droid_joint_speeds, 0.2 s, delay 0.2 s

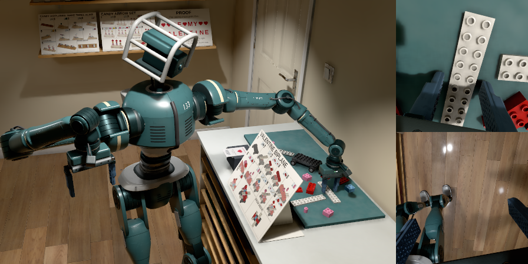R joints 131 80 -99 114 -70 115 -141, 331 -380 417, 0 0 -100, -2 -100 0, 110. L joints 75 75 -119 52 117 -55 -52, 345 668 35, 0 0 -100, -35 -94 0, 45. Torso joints 468. Base. Camera 1366 -686 1136, -75 48 -46, 53 85 1

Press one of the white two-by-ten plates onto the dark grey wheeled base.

[0.00, 0.00, 0.00, 0.00, 0.00, 0.00, 0.00, 0.00, 0.00, 0.00, 0.00, 0.00, 0.00, 0.00, 0.00, 0.87, 0.000, 0.000, 0.000, 0.00]
